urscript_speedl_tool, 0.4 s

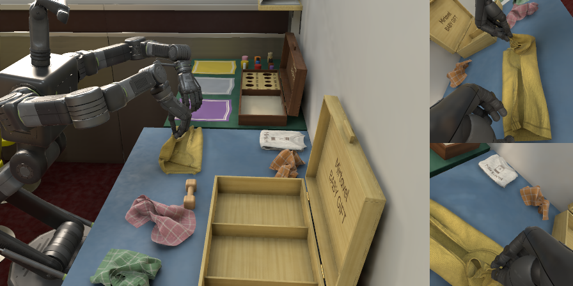R -139 647 1301, -18 98 2, 98 18 -1, 0, tips 15 40 125, 23 50 126, 3 45 124, -12 47 122, -28 49 109. L -120 659 1542, 0 100 0, -37 0 93, 31, tips 15 -24 124, 21 -70 125, 4 -70 125, -13 -70 122, -28 -72 109. Base. Camera 1561, -1 47 88, 100 1 0

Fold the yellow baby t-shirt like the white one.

speedl(in_tool([-0.007, 0.083, 0.053, 0.22, 0.02, -0.05]), a=5) # right
rq_move(255) # right
set_thumb([0.000, 0.000, 0.000]) # right
set_index([0.000, 0.000, 0.000]) # right
set_middle([0.000, 0.000, 0.000]) # right
set_ring([0.000, 0.000, 0.000]) # right
set_little([0.000, 0.000, 0.000]) # right
speedl(in_tool([0.000, 0.000, 0.000, 0.00, 0.00, 0.00]), a=5) # left
rq_move(174) # left
set_thumb([0.000, 0.000, 0.000]) # left
set_index([0.000, 0.000, 0.000]) # left
set_middle([0.000, 0.000, 0.000]) # left
set_ring([0.000, 0.000, 0.000]) # left
set_little([0.000, 0.000, 0.000]) # left
set_base([0.000, 0.000, 0.000])
